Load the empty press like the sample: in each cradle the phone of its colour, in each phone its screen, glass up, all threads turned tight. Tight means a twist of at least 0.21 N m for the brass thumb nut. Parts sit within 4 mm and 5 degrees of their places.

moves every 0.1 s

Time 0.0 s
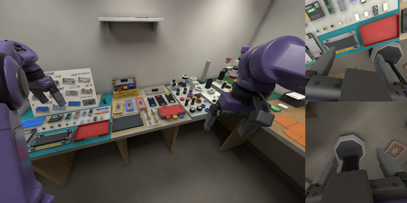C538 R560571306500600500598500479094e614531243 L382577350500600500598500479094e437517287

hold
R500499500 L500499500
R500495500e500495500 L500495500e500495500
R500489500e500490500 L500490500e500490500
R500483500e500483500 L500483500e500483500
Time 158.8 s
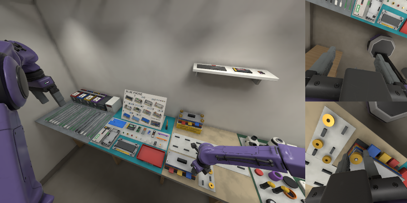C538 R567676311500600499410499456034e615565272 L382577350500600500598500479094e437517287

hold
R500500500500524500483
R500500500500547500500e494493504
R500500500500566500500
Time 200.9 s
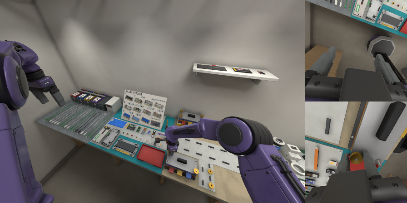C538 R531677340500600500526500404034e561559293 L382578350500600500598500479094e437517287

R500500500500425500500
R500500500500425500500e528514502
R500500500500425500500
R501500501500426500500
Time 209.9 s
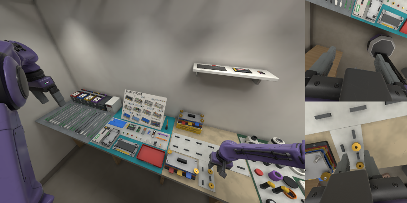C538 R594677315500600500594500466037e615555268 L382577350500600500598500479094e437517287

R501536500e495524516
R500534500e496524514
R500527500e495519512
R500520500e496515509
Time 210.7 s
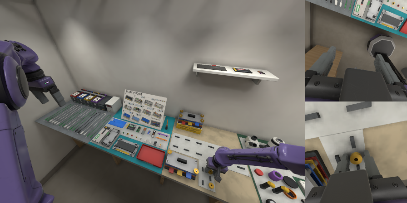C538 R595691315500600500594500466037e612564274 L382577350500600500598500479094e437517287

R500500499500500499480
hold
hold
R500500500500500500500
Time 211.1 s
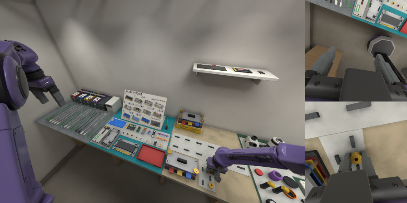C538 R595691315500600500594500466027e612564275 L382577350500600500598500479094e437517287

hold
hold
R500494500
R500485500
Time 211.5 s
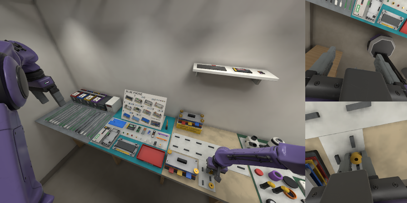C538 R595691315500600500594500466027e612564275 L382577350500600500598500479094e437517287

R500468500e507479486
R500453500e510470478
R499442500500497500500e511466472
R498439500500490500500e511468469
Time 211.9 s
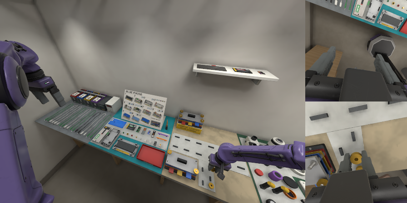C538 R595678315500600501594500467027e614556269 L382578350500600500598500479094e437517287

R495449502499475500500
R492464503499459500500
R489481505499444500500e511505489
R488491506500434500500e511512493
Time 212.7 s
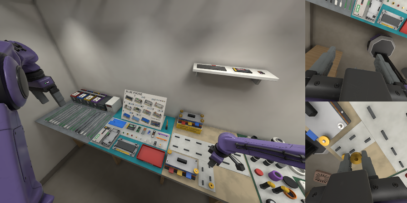C538 R588663318500600500567500575027e621556261 L382577350500600500598500479094e437517287

R486500507501427500500
R487500506501426500500e503514503
R486500506500426500500e502515504
R486500506500426500500e502515504
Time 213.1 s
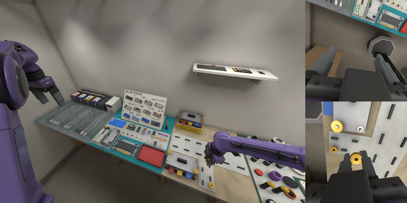C538 R584664320500600500501500600027e622561262 L382578350500600500598500479094e437517287

R486500506500426500500e500513505
R486500506501426500500e500513505
R486500506501426500500e499514506
R486499506500426500500e499513506
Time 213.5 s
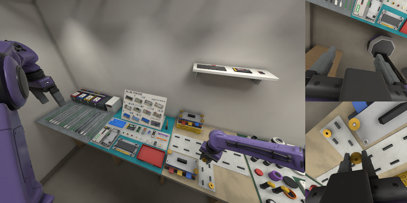C538 R579664322500600500420500560027e622565264 L382578350500600500598500479094e437517287

R487499506500426500500e498512506
R487499506500427500500e497512507
R487500506500430501500e497513507
R488500505500435501500e498511505
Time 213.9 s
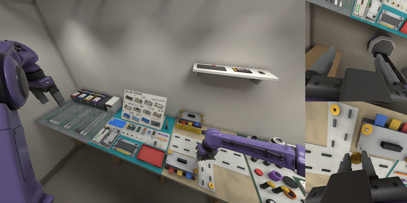C538 R575663324500600500400500492027e621569266 L382578350500600500598500479094e437517287

R490500504500449501500e498507504
R493500503500463500500e497506505
R496500502500479500500
hold
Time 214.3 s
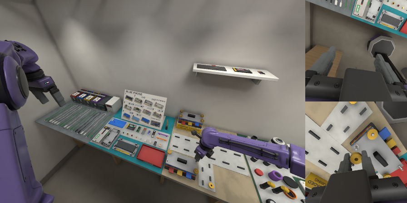C538 R572664325500600499421499438027e620572267 L382578350500600500598500479094e437517287

hold
hold
hold
R500504499
R500510499
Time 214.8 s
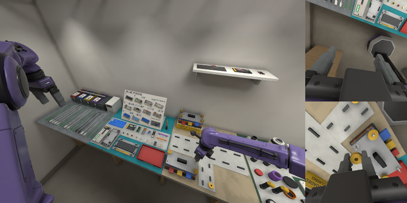C538 R572664325500600499423499436027e620572268 L382578350500600500598500479094e437517287

R500519499
R500524499
R500524500
R500521500
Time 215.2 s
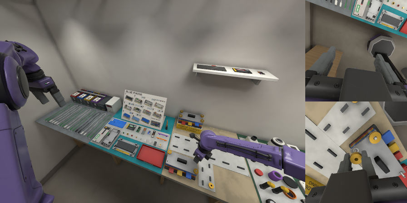C538 R572671325500600499423499436027e619575269 L382578350500600500598500479094e437517287

R500517500501499500500
R500514500
R501509500
R500504500500500500500
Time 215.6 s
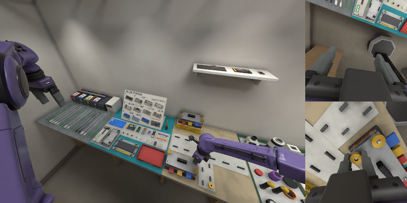C538 R572676325500600500423500436027e618577270 L382578350500600500598500479094e437517287

R500501500
hold
hold
R500501500500524500500e499500501
R500501500500549500500
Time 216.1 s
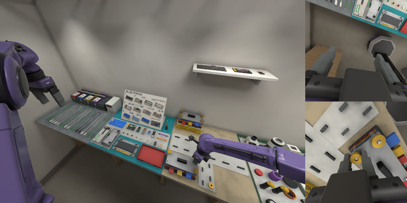C538 R572676325500600500421500439027e618577271 L382578350500600500598500479094e437517287

R500501500500569500500e497493503
R500501500500576500500
R500501500500577500500e495492505
R500501500500577500500
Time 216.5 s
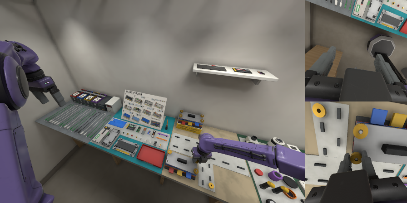C538 R572676325500600500400500503027e617574272 L382578350500600500598500479094e437517287

R500501500500578500500
R500501500500578500500e492487506
R500501500500578500500
R500501500500578500500e493489505
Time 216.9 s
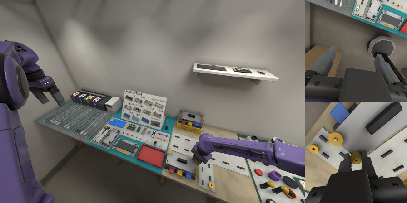C538 R572676325500600500447500585027e615570274 L382577350500600500598500479094e437517287

R500501500500578500500
R500501500500578501500
R500501500500578500500e487484508
R500501500500578500500
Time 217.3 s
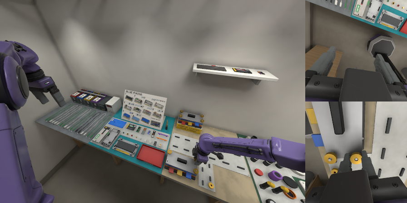C538 R572676325500600500520500598027e611565276 L382578350500600500598500479094e437517287

R500501500500578500500e485485508
R500501500500578500500
R500501500500578500500e482484509
R500500500500578500500
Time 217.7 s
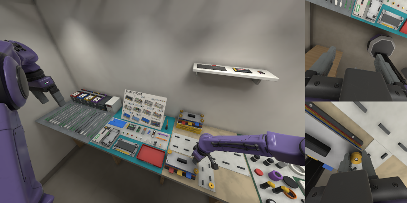C538 R572676325500600500592500538027e606560279 L382577350500600500598500479094e437517287

R500500500500578500500e477483510
R500500500500578500500
R500500500500578500500e474484509
R500500500500578500500
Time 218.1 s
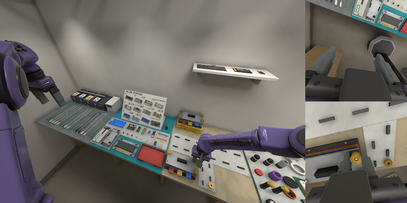C538 R572676325500600500593500463027e598554282 L382578350500600500598500479094e437517287

R500500500500578500500
R500500500500578500500e469487509
R500500500500578500500
R500500500500578500500
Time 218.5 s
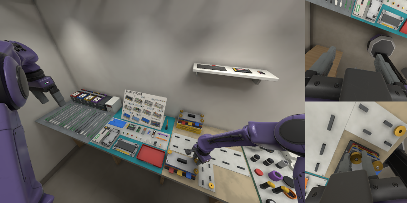C538 R572676325500600500521500402027e588549285 L382578350500600500598500479094e437517287

R500500500500577500500e470492506
R500500500500577500500
R500500499500577500500e464494506
R500500499499577500500e453495506
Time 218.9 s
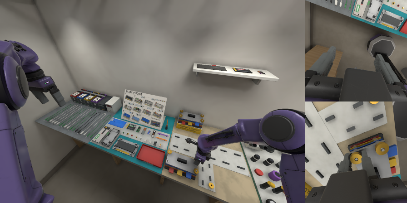C538 R572676325499600500439499421027e578547286 L382577350500600500598500479094e437517287

R500500499499578500500e449498506
R500500500499574499510
R500500500500554499507e466502503
hold
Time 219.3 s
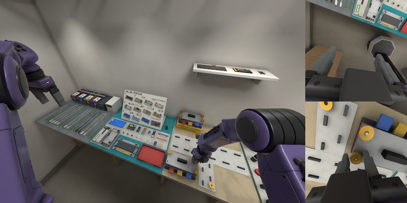C538 R572676325500600500400500490034e564546288 L382578350500600500598500479094e437517287

R500500500500511500500
R500500500500499500500
R500500500500477500500
R500500500500453500500
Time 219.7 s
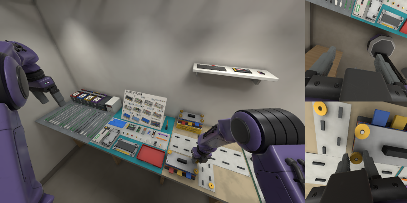C538 R572676325500600500400500494034e562547288 L382578350500600500598500479094e437517287

R500500499500435500500
R500500500500427500500
R500500500500425500500
R500500500500424500500
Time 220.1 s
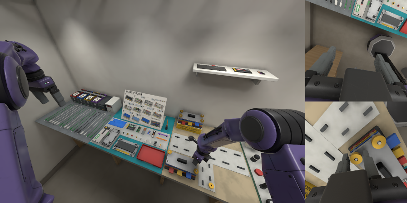C538 R572676325500600500424500435034e568546288 L382578350500600500598500479094e437517287

R500500500500424500500e527502497
R500500500500424500500
R500500500500424500500
R501500500500424500500
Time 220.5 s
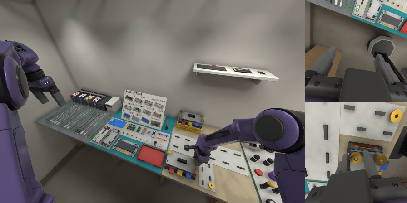C538 R572676325500600500510500401034e577547287 L382578350500600500598500479094e437517287

R501500500500424500500e530506495
R500500500500425500500
R500499500500425500500e533510493
R500500500500425500500
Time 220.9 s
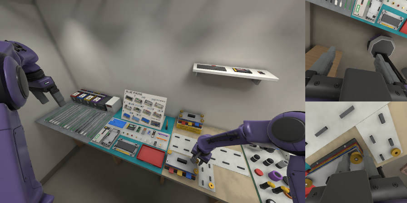C538 R572676325500600500582500442034e586549285 L382578350500600500598500479094e437517287

R500500500500424500500
R500500500500424500500e532515491
R500500500500424500500
R501500500500425500500
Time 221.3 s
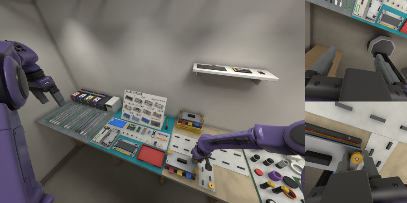C538 R572676325500600500597500524034e597553282 L382578350500600500598500479094e437517287

R501500500501424500500e529519489
R500500500501424500500
R500500500500424500500
R500500501500425500500e520519491
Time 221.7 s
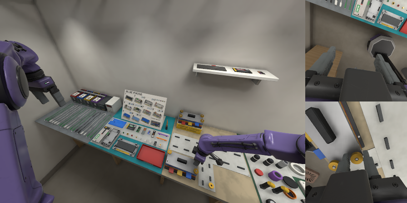C538 R572676325500600500546500589034e605559279 L382578350500600500598500479094e437517287

R500500501500425500500
R500500500500424500500
R501500500501424500500e515516491
R500500499500424500500
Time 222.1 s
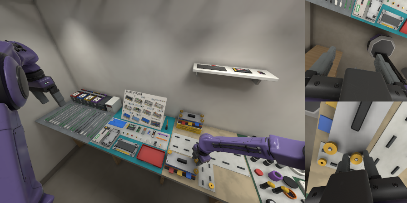C538 R572676325500600500464500593034e610565276 L382578350500600500598500479094e437517287

R500500499500424500500e514518491
R500499500500424500500
R500500500500424500500
R500500500500424500500
